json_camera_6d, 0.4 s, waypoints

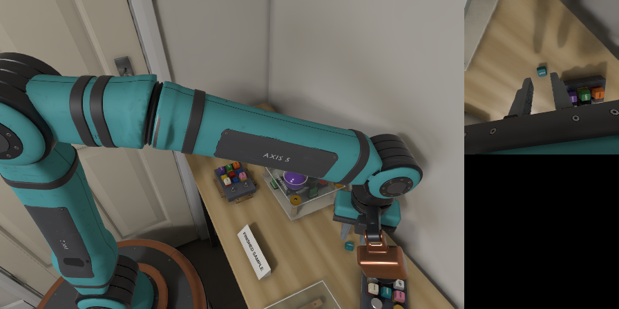R 265 177 623, 7 71 70, 95 16 -25, 28. Camera 632, -7 -71 -70
{"arm": {"position": [0.265, 0.177, 0.623], "rotation": [0.290, -0.689, 0.664, 0.955, 0.158, -0.253], "gripper": 0.028}}

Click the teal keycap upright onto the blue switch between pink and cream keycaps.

{"arm": {"position": [0.268, 0.203, 0.649], "rotation": [0.290, -0.689, 0.664, 0.955, 0.158, -0.253], "gripper": 0.028}}
